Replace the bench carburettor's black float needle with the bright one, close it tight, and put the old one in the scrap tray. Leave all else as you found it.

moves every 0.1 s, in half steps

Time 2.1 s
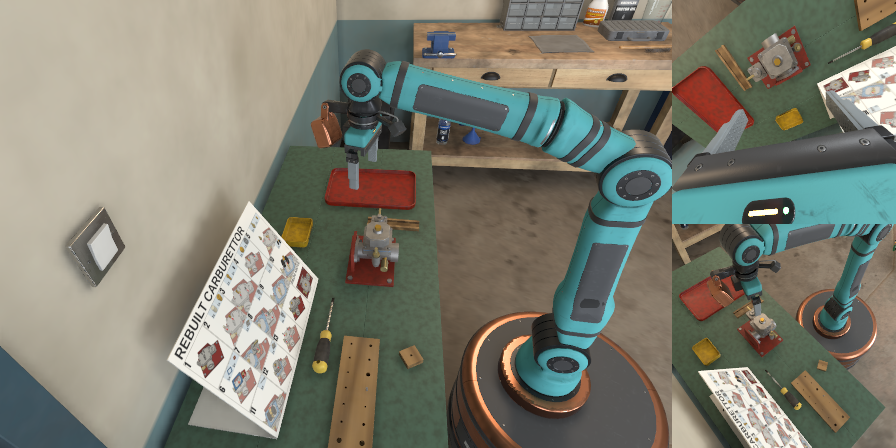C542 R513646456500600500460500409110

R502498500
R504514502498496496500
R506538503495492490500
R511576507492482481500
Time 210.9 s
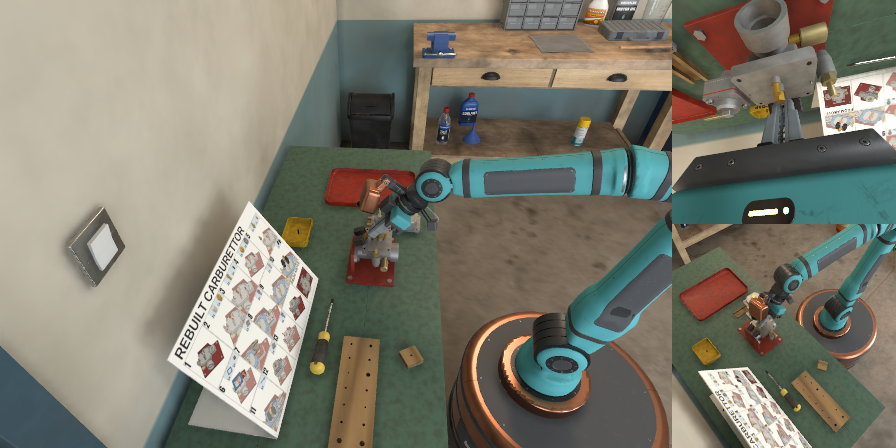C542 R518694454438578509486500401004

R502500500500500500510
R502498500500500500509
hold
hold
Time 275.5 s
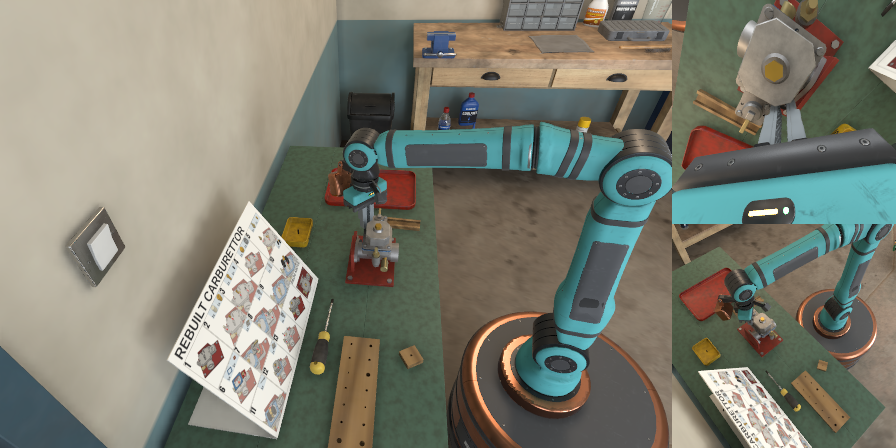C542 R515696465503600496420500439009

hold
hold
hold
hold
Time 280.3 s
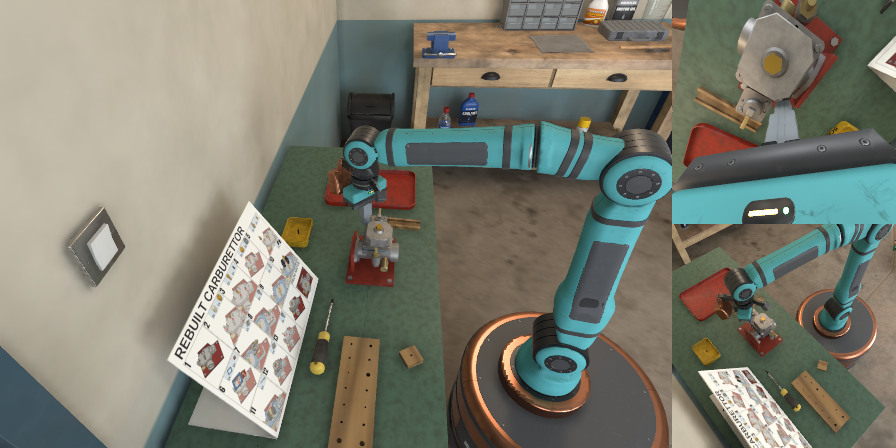C542 R515694465502600497420500439000

hold
hold
hold
hold
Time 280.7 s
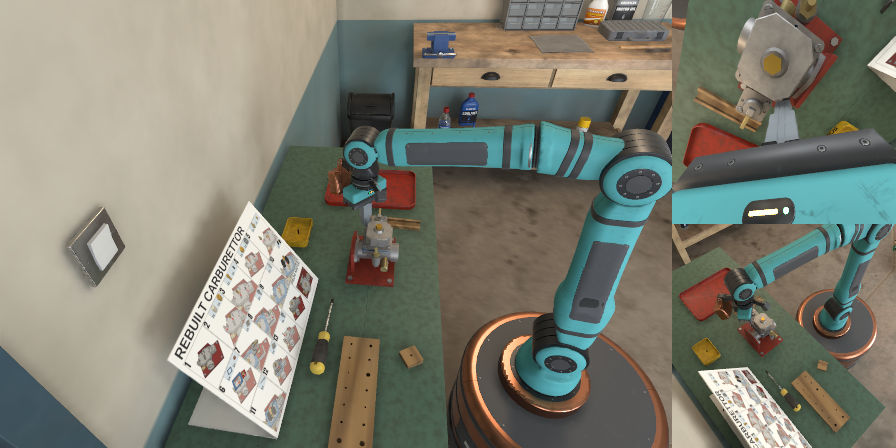C542 R515694465502600497420500439000

hold
hold
hold
hold
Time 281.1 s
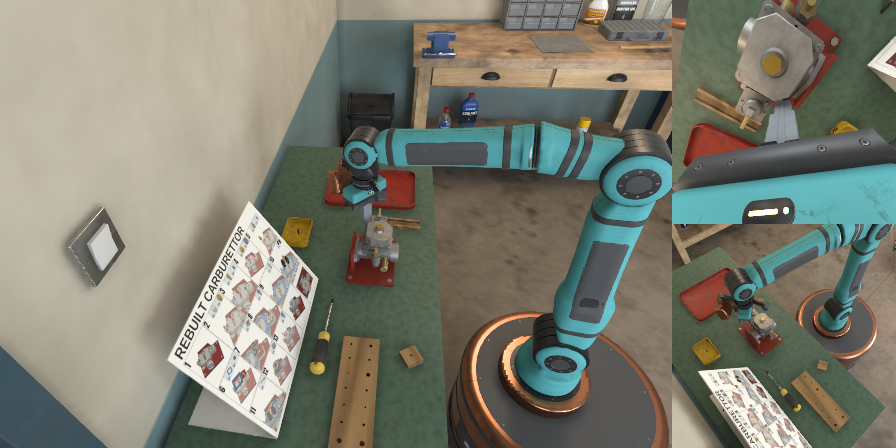C542 R515694465502600497420500439000

hold
hold
hold
hold
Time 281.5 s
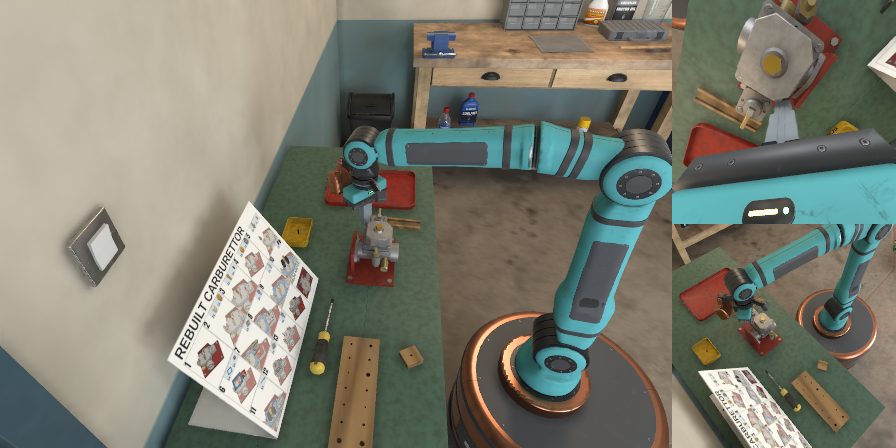C542 R515694465502600497420500439000

hold
hold
hold
hold
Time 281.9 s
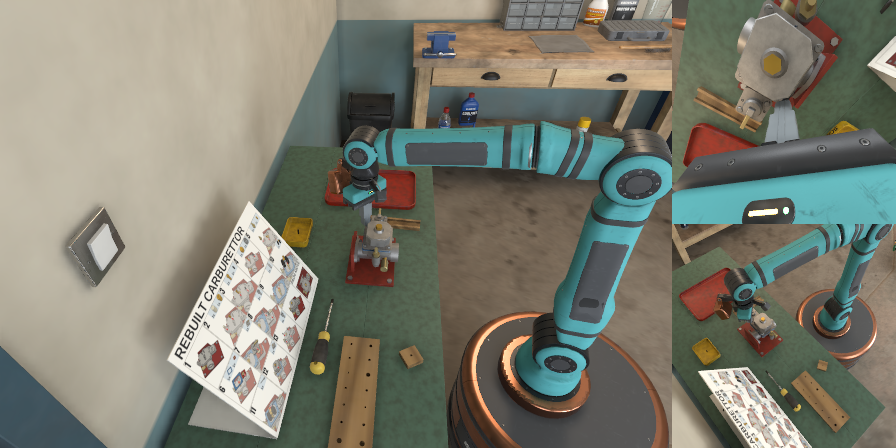C542 R515694465502600497420500439000

hold
hold
hold
hold
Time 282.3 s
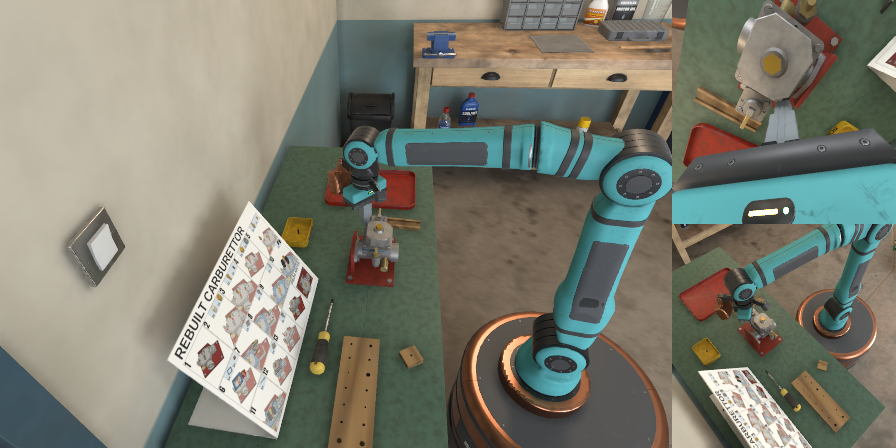C542 R515694465502600497420500439000

hold
hold
hold
hold
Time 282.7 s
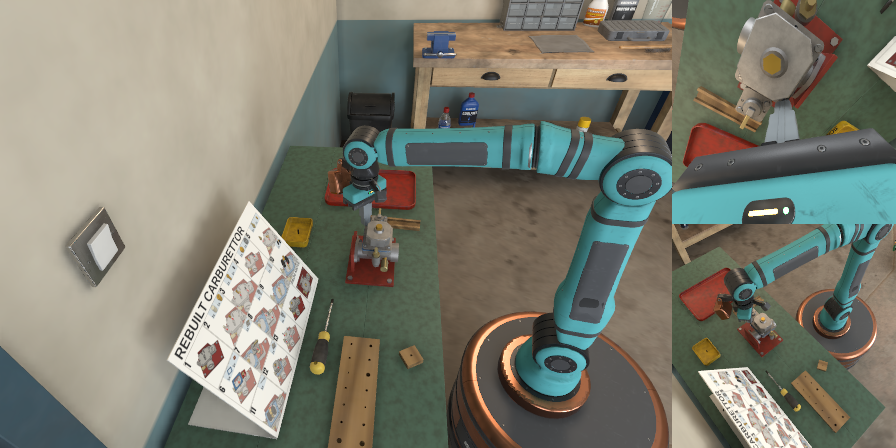C542 R515694465502600497420500439000

hold
hold
hold
hold
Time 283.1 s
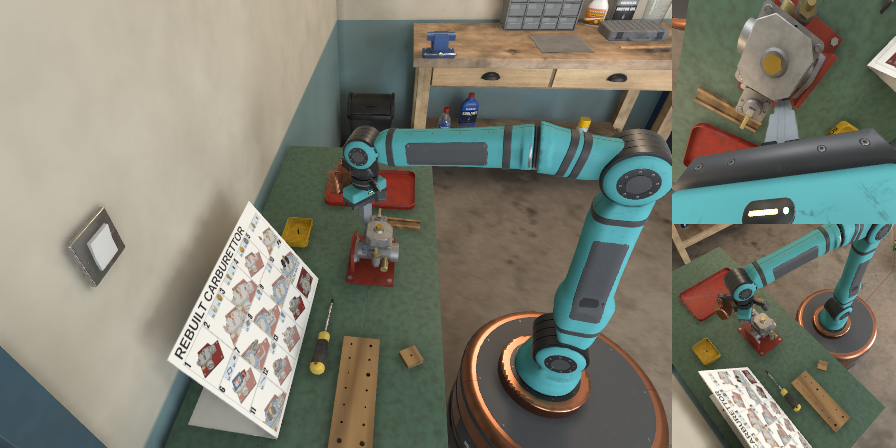C542 R515694465502600497420500439000

hold
hold
hold
hold
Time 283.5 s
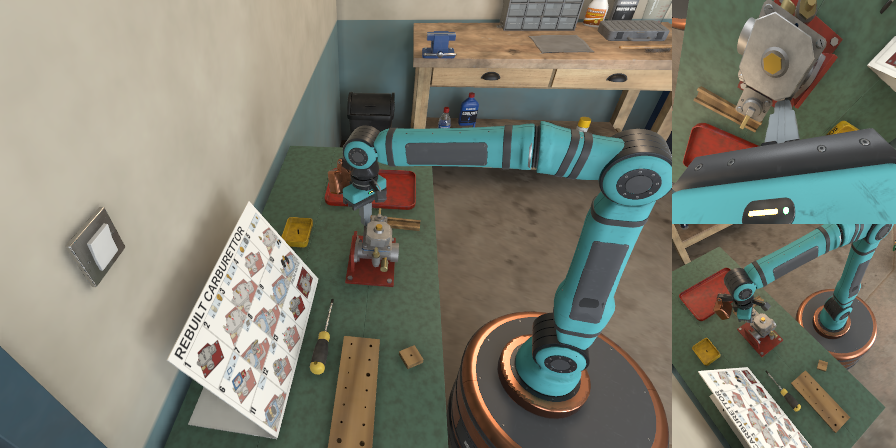C542 R515694465502600497420500439000

hold
hold
hold
hold
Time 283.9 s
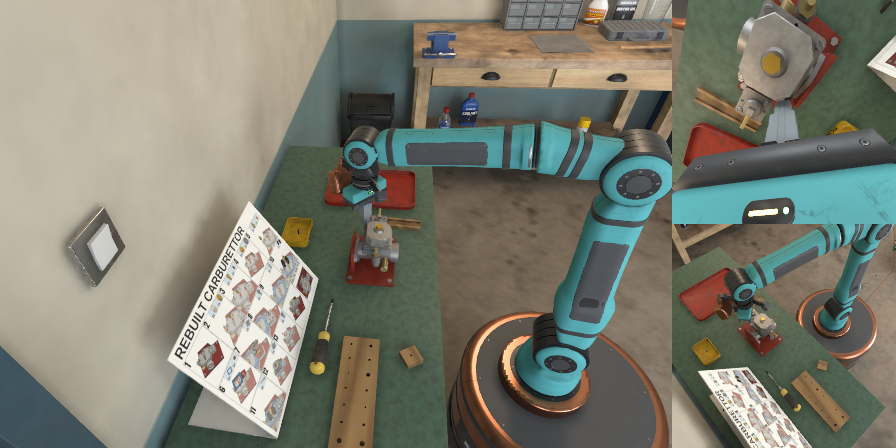C542 R515694465502600497420500439000

hold
hold
hold
hold
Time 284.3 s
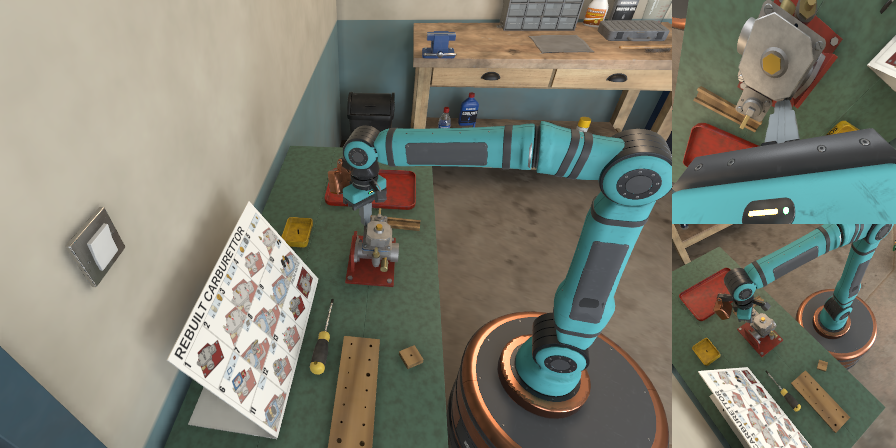C542 R515694465502600497420500439000

hold
hold
hold
hold
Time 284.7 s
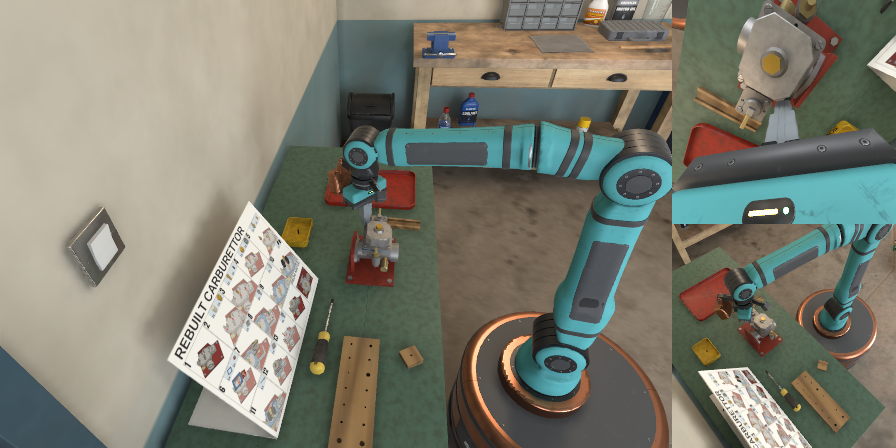C542 R515694465502600497420500439000

hold
hold
hold
hold
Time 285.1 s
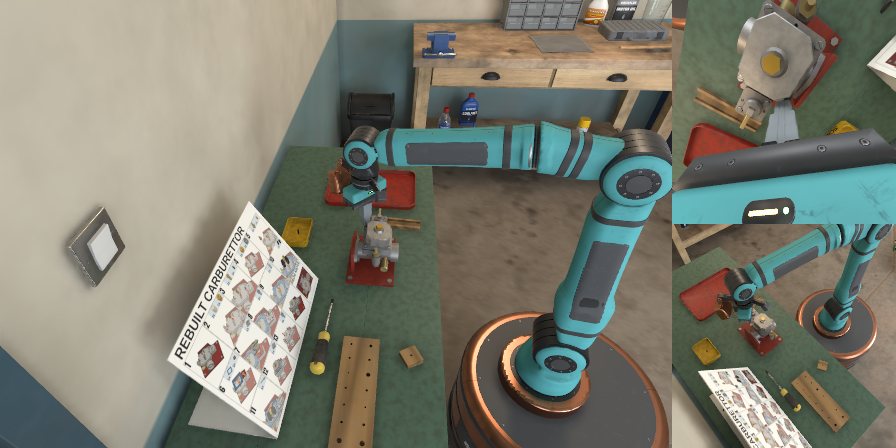C542 R515694465502600497420500439000

hold
hold
hold
hold
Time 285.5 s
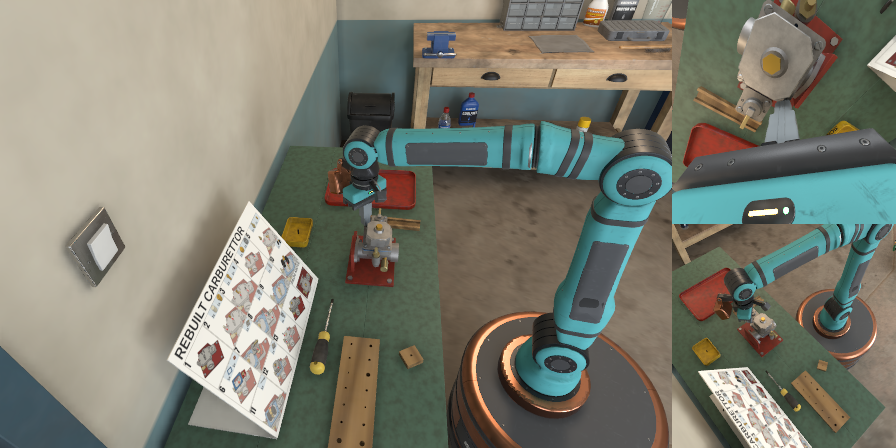C542 R515694465502600497420500439000

hold
hold
hold
hold
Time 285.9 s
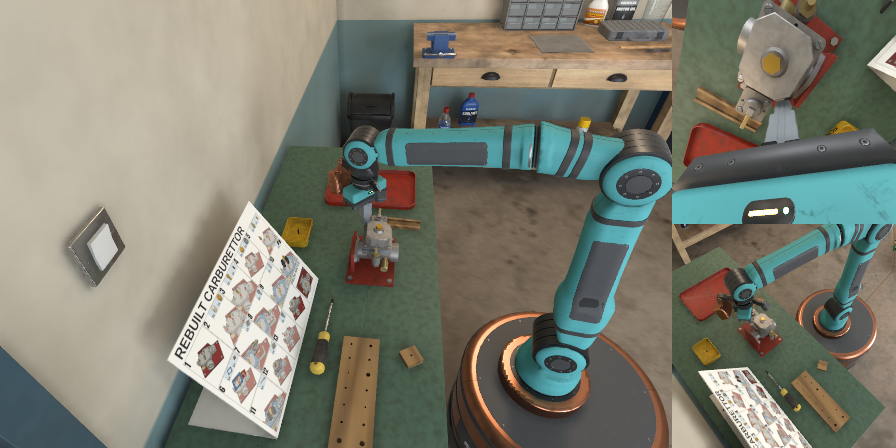C542 R515694465502600497420500439000

hold
hold
hold
hold
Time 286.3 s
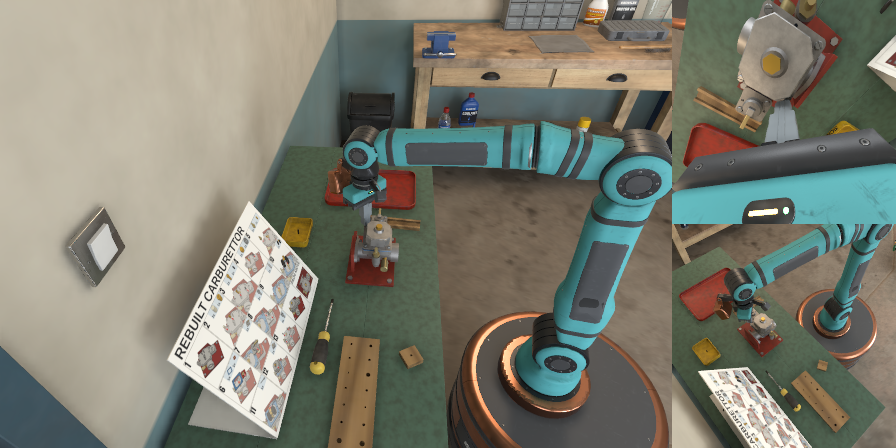C542 R515694465502600497420500439000

hold
hold
hold
hold
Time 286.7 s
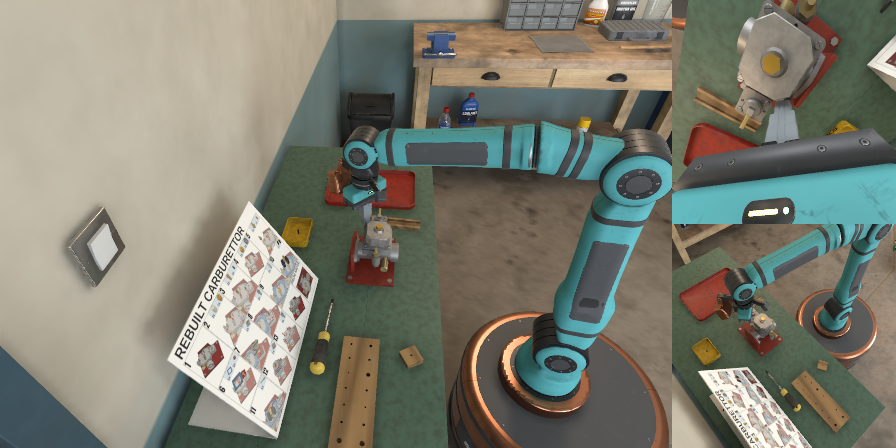C542 R515694465502600497420500439000

hold
hold
hold
hold
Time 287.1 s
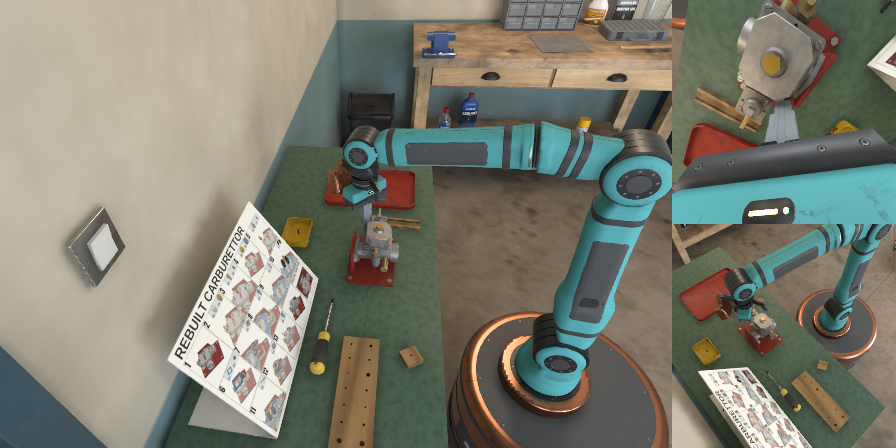C542 R515694465502600497420500439000

hold
hold
hold
hold
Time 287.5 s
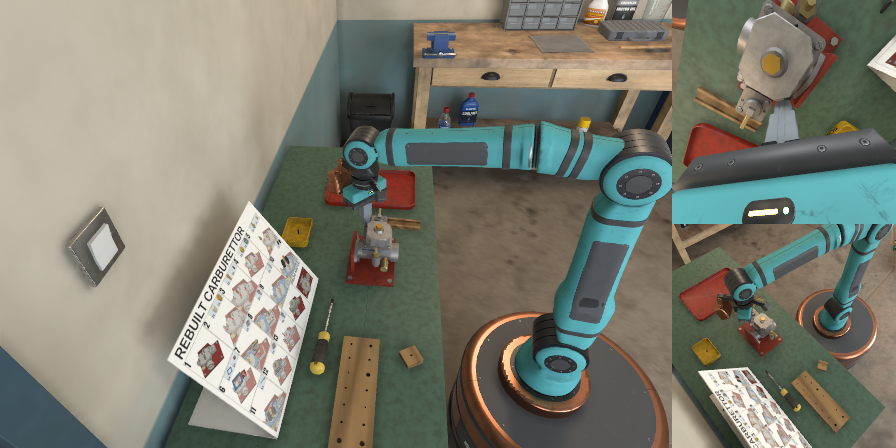C542 R515694465502600497420500439000

hold
hold
hold
hold
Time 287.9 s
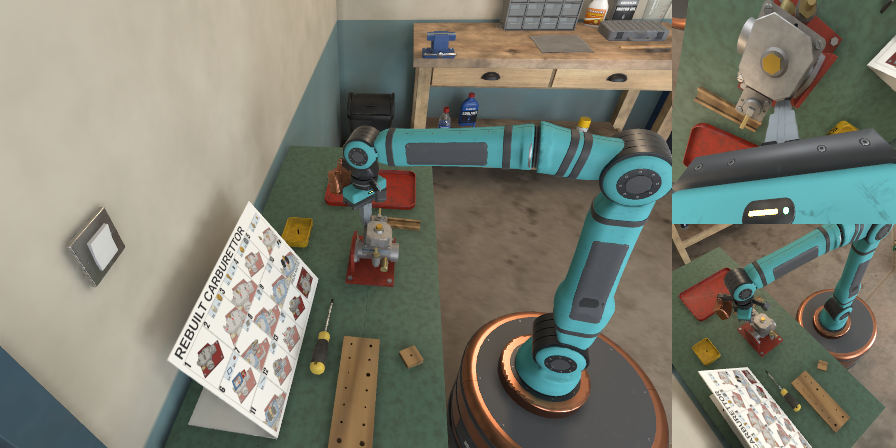C542 R515694465502600497420500439000

hold
hold
hold
hold
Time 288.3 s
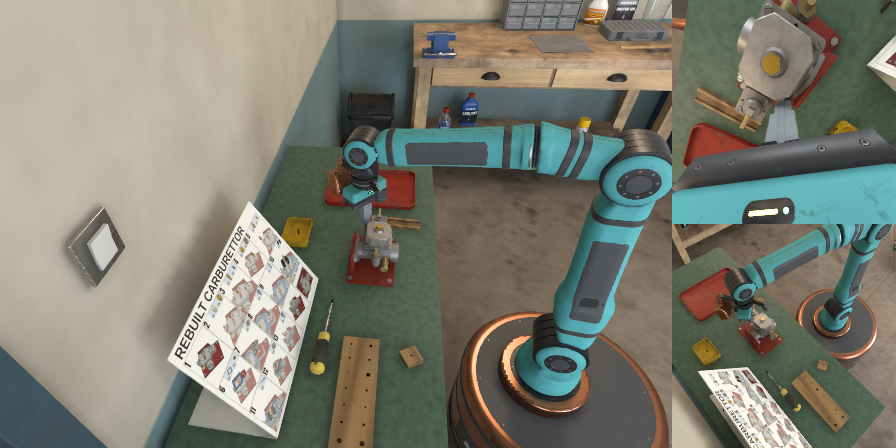C542 R515694465502600497420500439000

hold
hold
hold
hold
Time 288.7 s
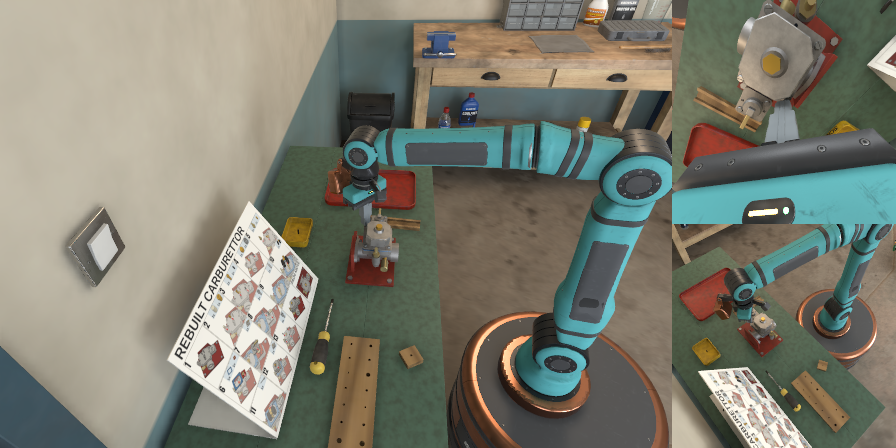C542 R515694465502600497420500439000

hold
hold
hold
hold
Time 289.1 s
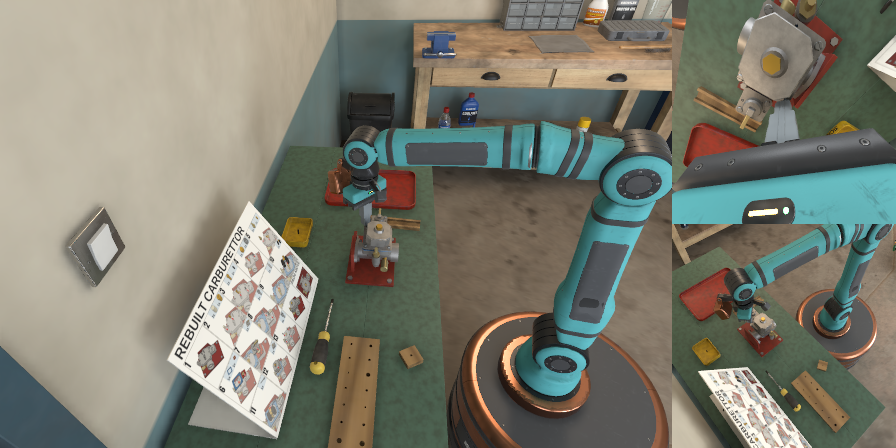C542 R515694465502600497420500439000

hold
hold
hold
hold
